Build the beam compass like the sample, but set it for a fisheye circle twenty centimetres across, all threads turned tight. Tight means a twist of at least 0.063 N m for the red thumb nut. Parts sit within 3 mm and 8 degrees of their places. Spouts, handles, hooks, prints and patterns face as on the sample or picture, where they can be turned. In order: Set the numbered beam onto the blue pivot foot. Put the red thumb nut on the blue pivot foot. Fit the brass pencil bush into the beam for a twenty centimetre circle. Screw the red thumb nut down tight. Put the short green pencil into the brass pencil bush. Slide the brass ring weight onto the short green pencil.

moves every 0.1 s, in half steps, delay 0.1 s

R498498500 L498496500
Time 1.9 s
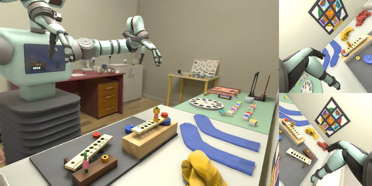C515 R442508374500600500582500442081t513490603i518589604m503590605e368471337 L512515452500600500418500557081t513510603i518411604m503410605e487494537

hold
Ri501500500
Rm501500500
Ri502500500m502500500 L496498501
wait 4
L498496500
Lm500501500
Li498500500m500516499
Li496500500m500537488
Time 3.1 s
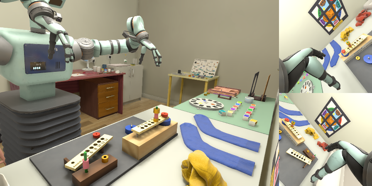C515 R442508374500600500582500442081t513490603i520589604m505590605e368471337 L512515452500600500418500557081t513510603i518411604m503411605e486494537

Li496500500m501548468
Li497500500m502538463
Lm502518471
hold
Lm500502494
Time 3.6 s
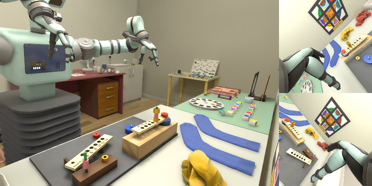C515 R442508374500600500582500442081t513490603i520589604m505590605e368471337 L512515452500600500418500557061t513510603i513411604m505463568e486494537

Ri500499500 Lm500500496
R498500502500504500500t500506501i500491501m500494500 L494500497500502500500t500494501i499505501
R500506500500512500500t500511501i500486501m500488500 L489506493500506500500t500489501i499511501
R504516500500526500500t500512501i500486501m500488500 L480516485500514500500t500488501i500512501
R510526499500542500500t500512500i500495500m500488500 L471528476500520500500t500487500i500513500
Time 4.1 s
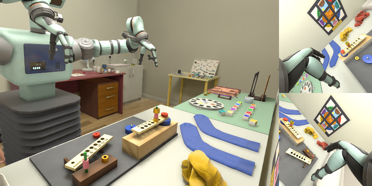C515 R443509374500600500578500437071t513497605i520578605m505582605e371470338 L511517451500600500420500560049t513503604i512419605m505463563e487495536

R514536500500556500500t500504500i500496500m500495500 L460538467500526500500t500488500i500512500
R516544500498566500500t500505500i500497500m500495500 L453546458498532500500t500495500i500505500
R518548500498570500500t500505500i500497500m500498500 L449550455498536500500t501481498i502518498m500500498
R518548498498572500500t500515499i500494500m500494499e568492539 L449552455500538500500t500496500i500503500m500500499
R516548498500572500500t500503500i500499500m500498500e562494540 L447550455500536500500t501486498i501514498m500500499
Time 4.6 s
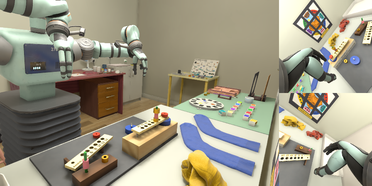C515 R448521374499600500529500404053t513507605i520572606m505573605e389468347 L499529440500600500441500581023t513486604i514437605m505463562e490506530

R516546498500570498500t500498500i500501500e563502544 L447550453500536500500t499504501i499494501m500500501
R516548498498570498500e560518538 L447550453500536500500
R516548498498572500500m500501500e558528535 L447552453500536502500t499507501
R516548498500572500500e552532533 L447552453498536502500
R516548498500570498500 L447550455498536500500
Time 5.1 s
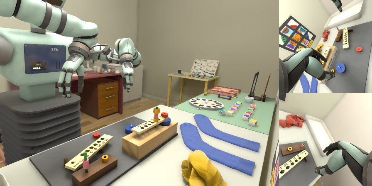C515 R453535373499600500461499408051t513508605i520572606m505571605e405473357 L485544427500600500472500596026t513487605i513434606m505463562e491521519

R516548498500570498500 L447550455500536500500
R516546498500570498500 L447548453500536500500
R516548498500570500500 L447550453498536500500
R516548498500570500500 L447552455498536500500e478554451
R516548498500570498500 L449550457500534500500e476550451
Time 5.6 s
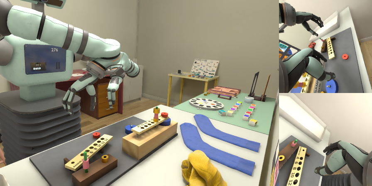C515 R459549373499600500411499454052t513507605i520572606m505572605e414488362 L471560414500600500507500600027t512488605i513433606m505463562e488535505

R516548498500570498500 L453548458500532500500
R516548498498570500500 L458546463498528500500
R516548498498568500500 L467542472498522500500
R512544499500558498500 L478534485500514500500
R508540501500546498500 L489524493500508500500
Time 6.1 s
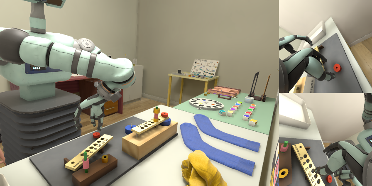C515 R464564372499600500402499518052t513507605i520572606m505572605e418505367 L461573405500600500533500595027t512488605i513433606m505463562e483544496

R504534500500530498500 L496516498
R500526500498514498500 L496508500
R498518502498506498500 L498502502
R498508502
R496502501
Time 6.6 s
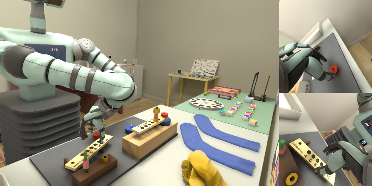C515 R466572372500600500408500538052t513507605i520572606m505572605e418511369 L460577404500600500535500594027t512488605i513433606m505463562e482546496

L498498500
R496498500
hold
hold
hold
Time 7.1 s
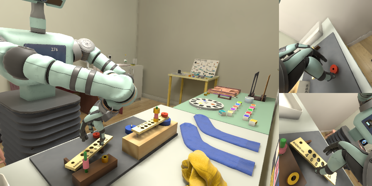C515 R466572372500600500407500538052t513507605i520572606m505572605e418512369 L460577404500600500535500594027t512488605i513433606m505463562e482546496

hold
R494496501
R492494503 L496494501
R492494503
hold
R494496501
hold
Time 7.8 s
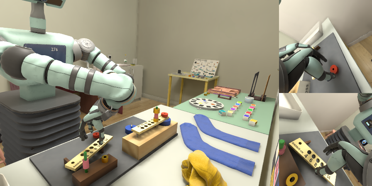C515 R465572372500600500408500538052t513507605i520572606m505572605e418511368 L460577404500600500535500594027t512488605i513433606m505463562e482546496

hold
R494502501 L498502502
R494510499 L498508502
R494516499 L496514501
R494518499t500501500 L498518502t500498500i500501500
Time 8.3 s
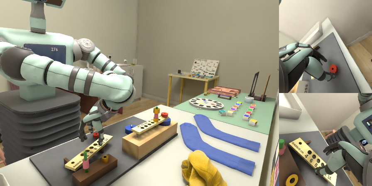C515 R465574372500600500407500538052t513507605i520572606m505572605e418513368 L460578404500600500535500594027t512488605i513433606m505463562e481547496

R494518499t500505500i500496500m500495500 L498520502t500493500i500505500
R494518501 L498520502t500494500
R496514501t500505500i500496500m500495500 L498516502t500495500i500506500
R496508501t500504500i500496500m500495500 L498508500t500495500i500506500
R496504501t500504500i500495500m500495500 L498502500t500495500i500506500
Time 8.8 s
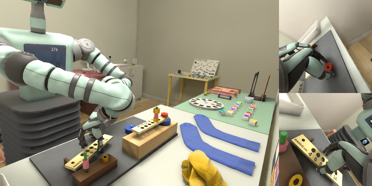C515 R465579372500600500407500538043t513512605i520568606m505567605e418516370 L460584405500600500535500594018t513482605i513439606m505463562e479549497

Rt500504500i500495500m500495500 L498500500t500495500i500506500
Rt500504500i500494500m500495500 Lt500498499i500503499
Rt500499500i500494500m501500500 Lt501493498i501508498m500500499
Ri500497500m500501500 Lt501488496i502512496m500500497
Rt500507499i500498499m500497499 Lt501485496i502514496
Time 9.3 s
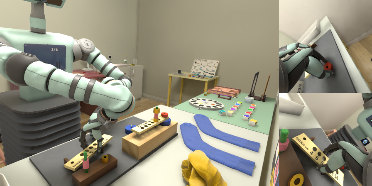C515 R465580372500600500407500538036t513513605i520561606m506562605e418516371 L460585404500600500535500594014t513480604i513443605m505463562e479549497

Rt501515497i500496498m500493498 Lt501485496i502514496m500500497
Rt501520496i499493498m500491497 Lt501485496i501514496m500500497
Rt501517497 Li502515496
R494492501i499491499 L498494502t502484496m500500497
R494484501 L498490502
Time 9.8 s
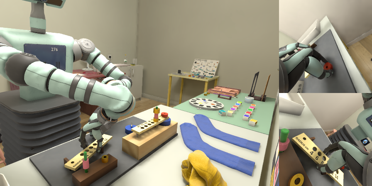C515 R464580372500600500407500538033t513516604i520561605m506561605e418516370 L460584404500600500535500594013t513479604i513443605m505463557e479549497

R496468501m499492498 L502482502i502515495m500500497
R496454501 L505474505
R496444501502498500500 L517468512
R496436503502496500500 L532466520m500499498
R497440508500486500500 L551470530
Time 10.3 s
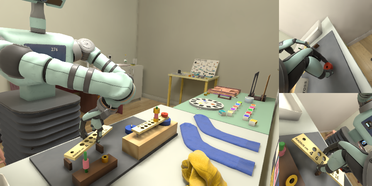C515 R465567372500600500407500537033t513516605i520561606m505561605e417508366 L464578407500600500535500594013t513478604i514443605m505463554e483545500

R500454514500472500500 L568472541e513478540
R503470521500456502500 L577476548
R507482527500442500500 L582478551
R508492529500434500500 L584478551
R508496529500430500500 L582478551
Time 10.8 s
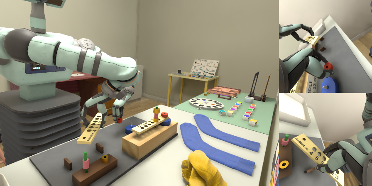C515 R467561378500600500400500492033t513516605i520561606m505561605e421499372 L486572420500600500535501594013t513478604i514444605m505462553e486537512

R508496529500430500500 L580478550
R508496531500430500500t502517496i499492498 L581478548
R508496529500430498500e506488513 L573478543
R508496529500428498500e501490504 L564482538
R508496529500428500500 L547486528
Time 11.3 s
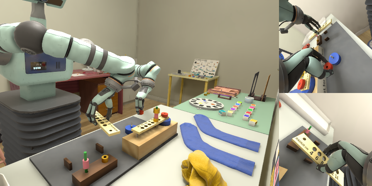C515 R470560386500600500428500430033t513516604i520561605m505561605e423494376 L507567433499600499535501594013t513478604i514444605m505462553e488531519

R508496529500430500500 L528488518
R508498529500430498500 L513492510
R508496529502430498500
R508496529502430500500 L498496500
R510496530500430500500
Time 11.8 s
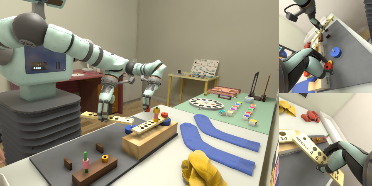C515 R474560395500600500489500401033t513516604i520561605m505561605e422488376 L512566435500600500535500594013t513478604i514444605m505462553e488529520

R510496530500430498500e492494485
R508496529500430498500e489502476
R509500527500432500500
R509504525502436500500
R507514521502446498500
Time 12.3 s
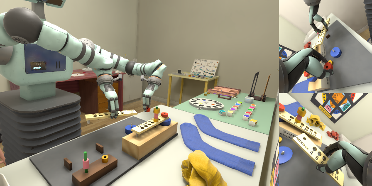C515 R477561403500600500553500415033t513516604i520561605m505561605e419487371 L512566435500600500535500594013t513478604i514444605m505462553e488529520

R504526517502462498500
R501536508500478500500
R498542504500490500500
R498536502e505520505
R498522500e505510507
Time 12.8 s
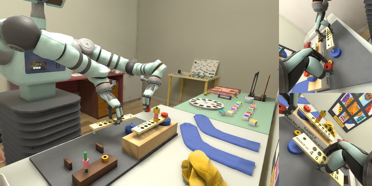C515 R478571405500600500569500428033t513516604i520561605m505561605e420493370 L512566435500600500535500594013t513478604i514444605m505462553e488529520

R496510498e503506504
Re501498504
R496498500
Rt500516496m500492498
R498496500
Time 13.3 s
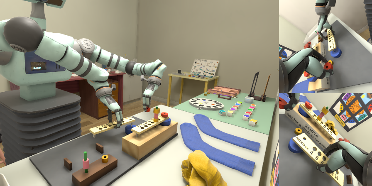C515 R478573405500600500569500427033t513516604i520561605m505561605e420493371 L512566435500600500535500594013t513478604i514444605m505462553e488529520

R498496500500498500500
R498496500
hold
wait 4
R498496498
R500496498
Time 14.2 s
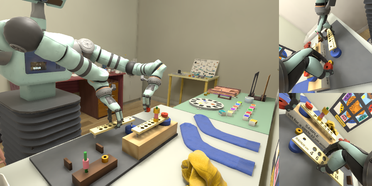C515 R478573405500600500569500428033t512516604i520561605m505561605e420493371 L512566435500600500535500594013t513478604i514444605m505462553e488529520

hold
hold
hold
R502498500498502500500
R506500501498504500500
R504500500
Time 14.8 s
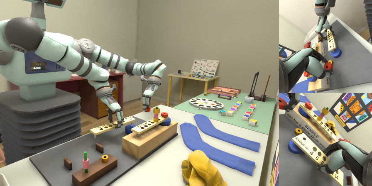C515 R479573405500600499569500427033t512516604i520561605m505561605e421493372 L512566435500600500535500594013t513478604i514444605m505462553e488529520

R500500500498500502500
R498502500496500503500 Lt503484495
R498506500
R498510502498500502500
R498512502498500504500t502517497
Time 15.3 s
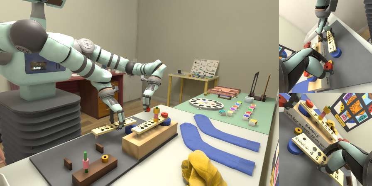C515 R480575405498600497568499427033t512516604i520561605m505561605e422494375 L512566435500600500535500594013t514478604i514443605m505462553e488529520

R496512500498500502500
R496508498
R498504498
R500500498
R500498502
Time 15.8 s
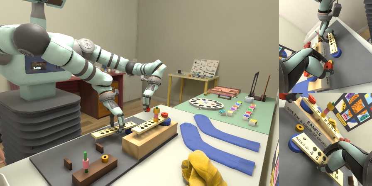C515 R480578405497600496568499427033t513516605i520561605m505561605e422496376 L512566435500600500535500594013t515478604i514443605m505462553e488529520

R498498504
R494500503 Lt500485496
R492502501502500498500
R494506497504500497500
R499508496505500495500
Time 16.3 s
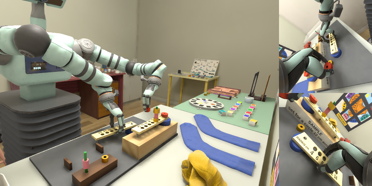C515 R480579405497600497568500427033t513516605i520561605m505561605e422497375 L512566435500600500535500594013t514478604i514443605m505462553e488529520

R498504498
hold
hold
hold
hold
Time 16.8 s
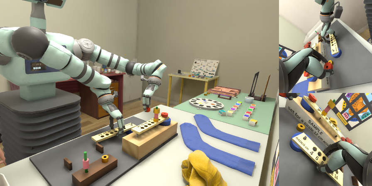C515 R480581405499600499568499427033t513516605i520561605m505561605e422498374 L512566435500600500535500594013t514478604i514443605m505462553e488529520

Rt501509499i499496500m500496499 L489496493t500486496i501514496
Rt499500500i500499500m500499500 L480498483t500487497i501513497
Rt500499500i500501500m500501500 L467498470t500488497i501512497
Rt500499500i500502500m500502500 L457498458
R498496500t500499500i500503500m500503500 L448500451t501489497i502512497
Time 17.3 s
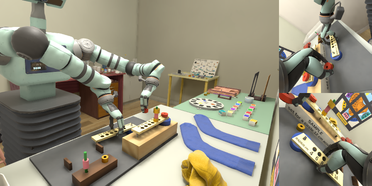C515 R480581405499600499568499427036t512514605i520562605m505562605e422498374 L507566430500600500535500594013t513479604i513443605m505462553e489531516

Rt500498500i500503500m500503500 L444502449i502511497
R498496500t500492500i500508500m500508500 L451508458i501511497
Rt500493500 L465510470
R498492500t500495500 L480512481
R496484500 L489514493
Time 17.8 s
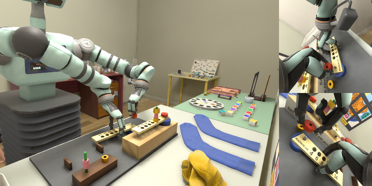C515 R480581405499600499568499427050t512507605i520570606m505570605e422498374 L496569419500600500535500594013t513479604i512443605m505462553e488534510

R497476496 L494510499
R498470486t500503500i500498500m500497500 L498504500
R496468469500498500500t500508500i500492500m500495500 L498502500
R494468449500496500500t500510500i500494500m500495500
R493472425502494500500t500504500i500495500m500495500 Lt500489497
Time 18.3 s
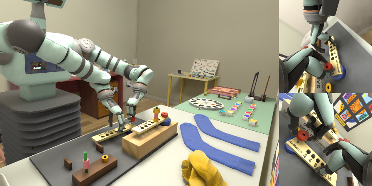C515 R480574400499600499569499428044t512511605i520567606m505568606e418492369 L495572419500600500535500594013t513479604i512443605m505462553e488535510

R493476408502494498500t500504500i500496500m500495500
R492480400500492498500t500502499m500498499
R492480398500492500500t501507499i500495499m500497499
R494482403500494500500t500500499i500499500m500499500
R493486408500494500500t500503500i500498500m500497500
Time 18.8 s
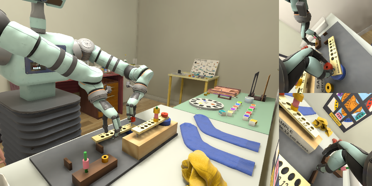C515 R479568374500600500574500432031t513518604i520561605m505563605e405488352 L495572419500600500535500594013t513479604i512443605m505462553e488535510

R493494427500494500500t500499500i500501500m500499500
R494502447500496500500
R498508469
R498510488
R498510498
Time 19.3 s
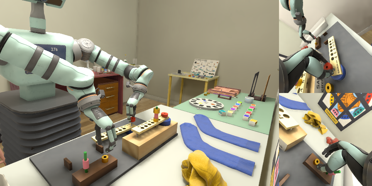C515 R478569359500600500576500435031t513518604i520561605m505561605e399490346 L495572419500600500535500594013t513479604i512443605m505462553e488535510

R498506500
R498502500 Lt499490498
hold
hold
hold
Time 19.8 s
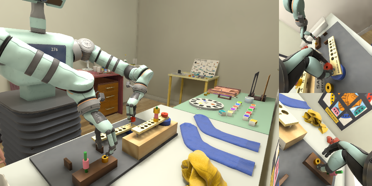C515 R478571358500600500576500435031t513517604i520561605m505561605e400491347 L495572419500600500535500594014t512479604i512443605m505462553e488535510

hold
hold
R498496502 Lt502489497
hold
hold
hold
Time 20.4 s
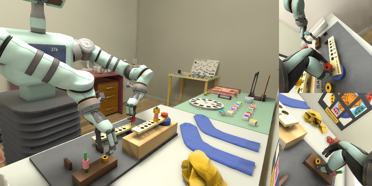C515 R478571359500600500576500435031t513517604i520561605m505561605e400491347 L495572419500600500535500594014t512479604i512443605m505462553e488535510

hold
hold
R498504502 L496500501
R496512501 L494504503
R496516500 L494506501e494514497
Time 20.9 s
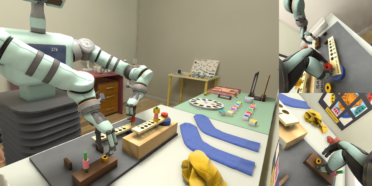C515 R478572359500600500576500435031t513517604i520561605m505561605e400492347 L495573419500600500535500594014t512479604i512443605m505462553e487536510

R498518500t500502500i500498500m500498500 L498506500
R498520500t500504500i500496500m500496500 L498506500
R498516500i500496500 L498506500
R498510502t500503500i500496500m500496500 L498506502
R498506502t500503500i500496500m500496500 L498506502
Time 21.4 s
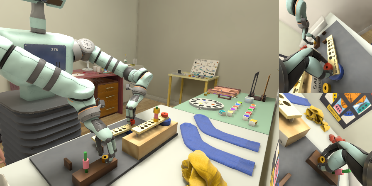C515 R478578359500600500576500435024t513521604i520557605m505558605e401495347 L495575419500600500535500594014t512479604i512443605m505462553e486538510

Rt500503500i500496500m500496500 L498504500
Ri500496500m500496500 L498502500
R498498500t500503500i500496500m500496500
Rt500503500i500495500m500496500
Rt500503500i500501500m500501500
Rt500501500i500499500m500499500
